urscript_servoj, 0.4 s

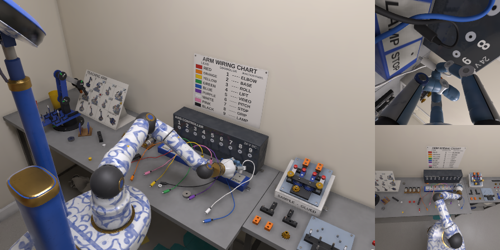R joints -27 80 -58 109 -5 -57 63, 680 -198 899, 89 -25 -38, 36 -9 93, 14, tips 0 28 101, 8 1 142, -9 1 143. Torso joints 575. Base. Camera -372 -681 1841, 67 52 -53, 62 -79 1
servoj([-0.4664, 1.4017, -1.0063, 1.9063, -0.0898, -0.9977, 1.0973])
rq_move(230)
set_thumb([0.000, 0.028, 0.101])
set_index([0.008, 0.001, 0.142])
set_middle([-0.009, 0.001, 0.143])
set_torso([0.575])
set_base([0.000, 0.000, 0.0000])

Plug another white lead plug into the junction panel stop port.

servoj([-0.4694, 1.4241, -0.9986, 1.9135, -0.0383, -1.0287, 1.0799])
rq_move(255)
set_index([-0.005, 0.001, 0.136])
set_middle([0.004, 0.000, 0.136])
